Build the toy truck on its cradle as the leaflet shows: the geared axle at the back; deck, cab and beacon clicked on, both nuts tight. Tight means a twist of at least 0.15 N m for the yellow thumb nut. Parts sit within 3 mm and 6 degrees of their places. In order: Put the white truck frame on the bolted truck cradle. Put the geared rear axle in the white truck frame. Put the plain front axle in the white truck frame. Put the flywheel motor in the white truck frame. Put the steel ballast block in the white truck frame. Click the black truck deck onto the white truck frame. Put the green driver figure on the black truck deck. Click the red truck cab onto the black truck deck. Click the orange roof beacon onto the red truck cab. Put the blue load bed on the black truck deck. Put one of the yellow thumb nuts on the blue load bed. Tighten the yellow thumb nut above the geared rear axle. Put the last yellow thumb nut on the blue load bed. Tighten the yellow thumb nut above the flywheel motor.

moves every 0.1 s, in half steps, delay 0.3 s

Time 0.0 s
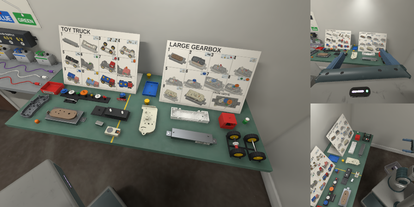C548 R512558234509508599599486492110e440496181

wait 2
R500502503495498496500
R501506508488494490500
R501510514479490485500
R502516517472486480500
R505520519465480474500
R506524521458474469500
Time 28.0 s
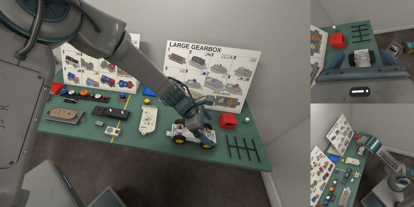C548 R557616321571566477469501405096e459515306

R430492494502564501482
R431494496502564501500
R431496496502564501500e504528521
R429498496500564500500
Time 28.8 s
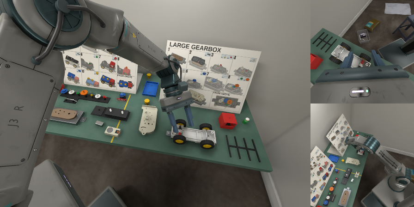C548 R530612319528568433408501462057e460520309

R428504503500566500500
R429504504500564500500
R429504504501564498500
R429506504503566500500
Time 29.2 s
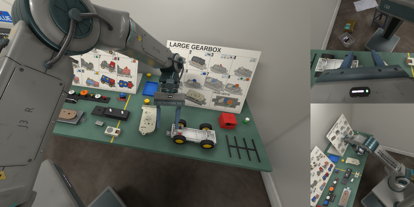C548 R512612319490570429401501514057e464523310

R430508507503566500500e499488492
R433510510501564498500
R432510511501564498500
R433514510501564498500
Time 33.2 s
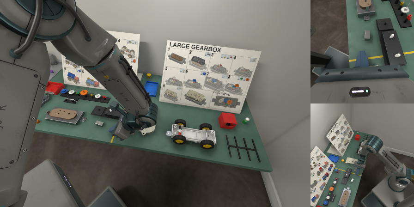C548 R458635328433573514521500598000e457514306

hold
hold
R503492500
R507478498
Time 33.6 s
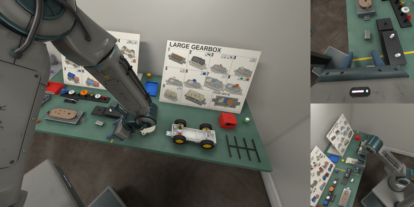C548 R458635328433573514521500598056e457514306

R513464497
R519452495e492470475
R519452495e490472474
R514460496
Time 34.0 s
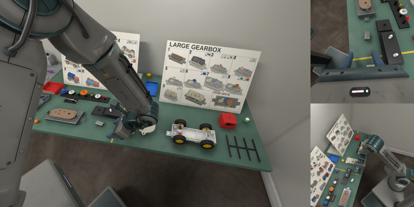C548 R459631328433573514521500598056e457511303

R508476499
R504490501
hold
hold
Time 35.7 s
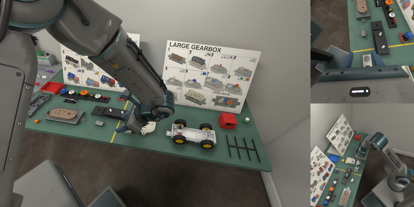C548 R474622329433573514521500598056e462510300

R506500502
hold
hold
R494514501
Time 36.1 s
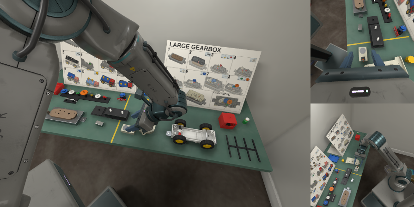C548 R479622330433573515521500598056e465512301

R489528501
R485540503e498524524
R485540503
R485536503
R490528502
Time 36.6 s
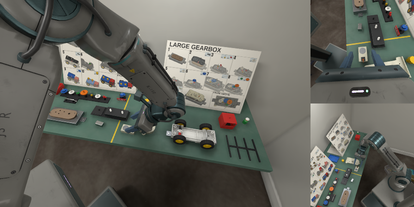C548 R478626331433573515521500598056e465515304

R493520502
R496514502
R497508500
hold
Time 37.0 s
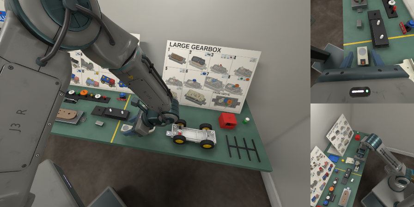C548 R475633331433573515521500598056e466519307

hold
R500500500500500500460
R500500500500500500460
R500500500500500500460
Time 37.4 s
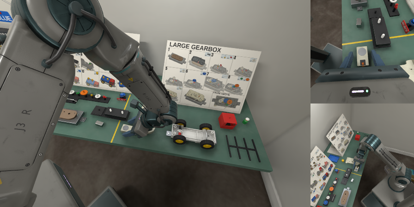C548 R474635331433573515521500598056e466520308

R500498500500500500490
R501498498500500500490
R501500498500500500490
hold
hold
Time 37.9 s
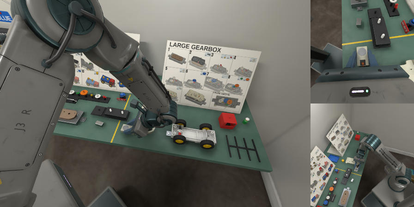C548 R474635331433573515521500598033e466519308

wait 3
R500484500
R500466500500498500500
R508452496500486500500
R516446493500474500500
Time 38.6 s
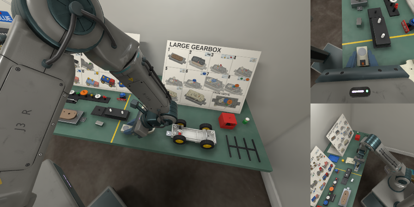C548 R474635331433573515521500598033e466520308

R525454492499460502500e497498497
R530466488499450502500e501514508
R537478486500444500500e506522515
R541480487500440500500
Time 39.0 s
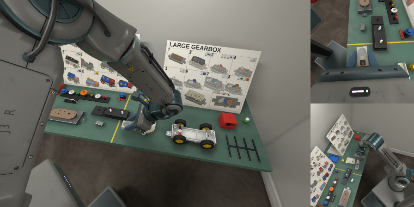C548 R478623330432573503503499600033e464515304

R543482486500440500500
R541486487500440500500
R544488487500440500500
R546492488499438502500
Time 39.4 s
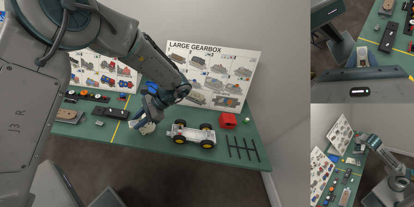C548 R486619327437573473461500592033e466519307

R546494488498438499500
R544496490498440499500e485516516
R546498491500440500500e483512515
R548500492500438500500e484506510
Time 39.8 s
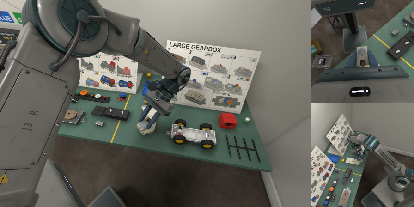C548 R496617325455573448424500565033e466523310

R548500492500438500500e482500506
R548500495500440500500e477496502
R548500495501440498500
R549500496501438498500
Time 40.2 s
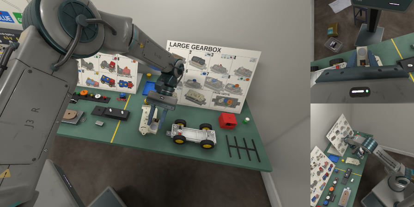C548 R506617323483573434403499525033e463525312

R548500498500438500500
R547500499500440500500
R547500499501440498500
R547498499501438498500
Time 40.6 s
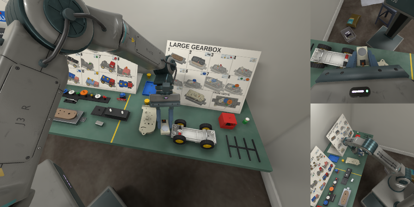C548 R515617323510573432401500485033e459523312

R546498501500438500500
R546500504500440500500
R545500505501440498500
R543500504501440498500
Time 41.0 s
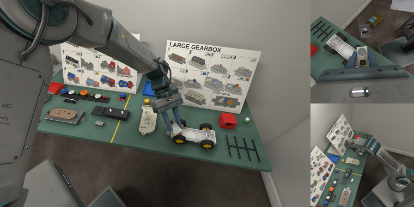C548 R526617323539573444418500443033e455518309

R542502503500442500500e485480483
R540506504500444500500e488488490
R536514506502452501500e490498500
R530522504502462501500e494510511
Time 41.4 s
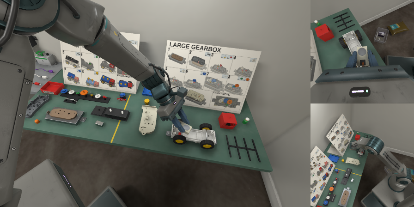C548 R535617324560573466451500413033e453512305

R523526500501476498500e496520517
R514526499501488498500e496522520
R506518499e499516514
Re499506504
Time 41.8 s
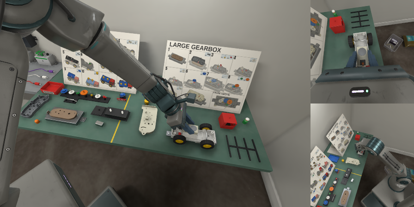C548 R543621325568573488483500401033e451513305

hold
R501498498
hold
hold
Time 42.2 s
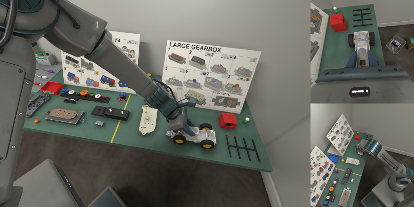C548 R544624325568573490485500401033e451515307

R498508499
R498518499502502501500
R500520500
R500516500
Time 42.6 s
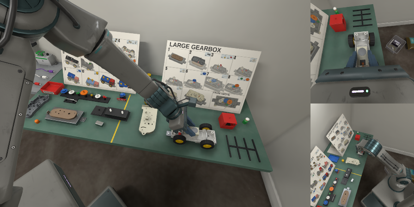C548 R544624325568573490485500401033e451515307

R500514500
R500512500
R501508498
R501506498
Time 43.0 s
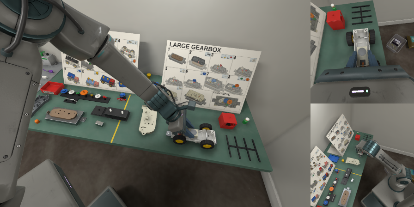C548 R544628325567573490484501401033e451518310

R500504500
hold
hold
R500502500
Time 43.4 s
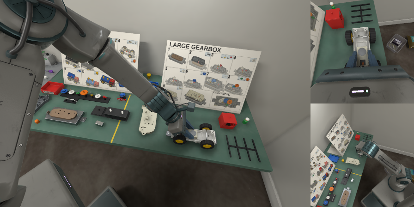C548 R544629325568573489484501401033e450520311

R500500500500500500510
hold
hold
hold
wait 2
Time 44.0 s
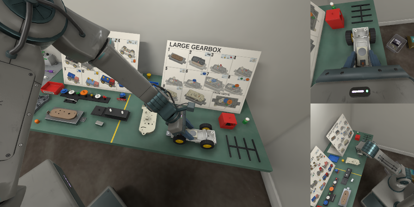C548 R544629325568573489484501401042e450520311

hold
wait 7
R501484498
R496466499500498500500
R476450501500490503500
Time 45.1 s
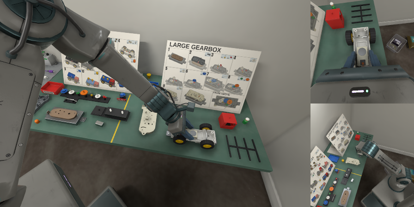C548 R544629325568573489484501401042e450520311

R448444507501478506504
R415456513499466507500
R390472518500456510505
R376484528498450512500
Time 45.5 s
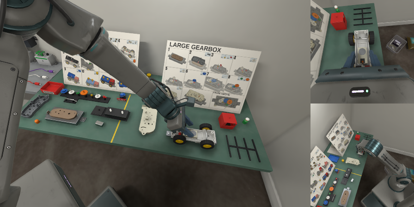C548 R539620325567574495492501400047e447510303

R374490534496448512504
R376498541494448511500
R377502547494450511500
R374504547494450511500
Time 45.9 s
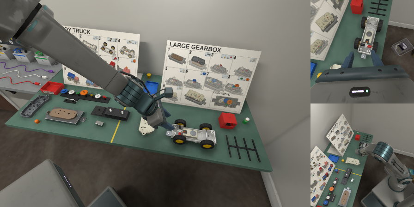C548 R513615331559579517528500404056e430501292

R375506543494448511500
R372510530492448509500
R369512515491448511500
R370516498492450509500
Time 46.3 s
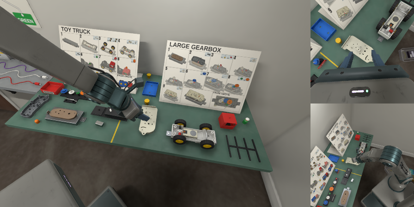C548 R489615339546583531558499418056e424497285

R376520484492452509500
R384520475492458506500
R407518468493466505500
R435516473495476503500
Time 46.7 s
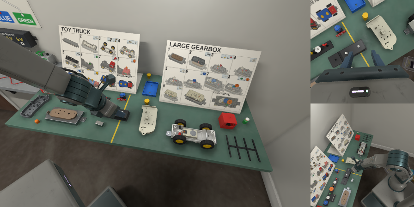C548 R458619341524588540586499450056e412495277

R457512483496484502500
R482506490499492502500
hold
hold
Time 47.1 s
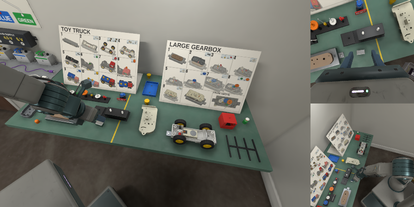C548 R443622335515590540594500467056e407495272

hold
hold
R500516503
R502532507
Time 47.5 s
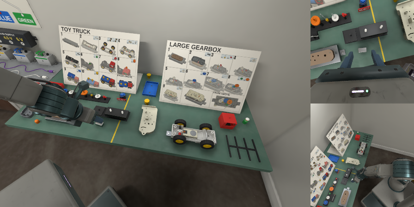C548 R442622335513590540595500469056e405496272

R501542511
R504546511
R504542508
R502532507
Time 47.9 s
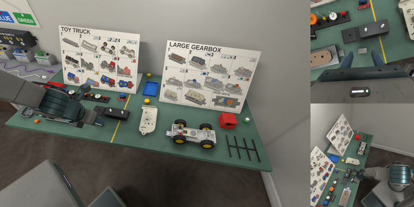C548 R442628336513591540595500468056e398503277

R502522504
R500516503
R500508503
hold
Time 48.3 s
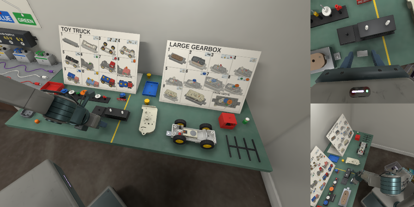C548 R442636337513591540595500469056e391512284

hold
R500500500500498500460
R500500500500498500460
R501500498500500500460
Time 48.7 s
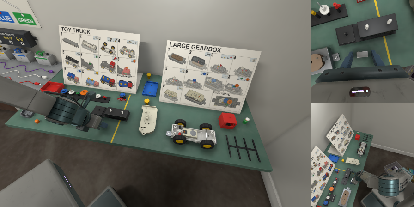C548 R442637338513591540595500469056e390513285

R500500500500500500490
R500500500500500500490
R500498500500500500490
hold
hold
